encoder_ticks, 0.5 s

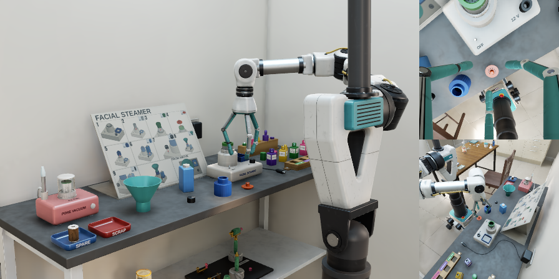R joints 115 45 -108 95 -77 86 17, 544 -177 121, 1 0 -100, -86 -50 -1, 70, tips 0 -41 199, 36 21 199, -36 21 199. Torso joints 302. Camera -630 1039 533, 73 -65 -21, -67 -74 0
3355,2564,820,3127,1173,3023,2237,70,0,-41,199,36,21,199,-36,21,199,302

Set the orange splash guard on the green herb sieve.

3290,2576,786,3205,1109,2938,2193,70,0,-42,199,36,21,199,-36,21,199,301
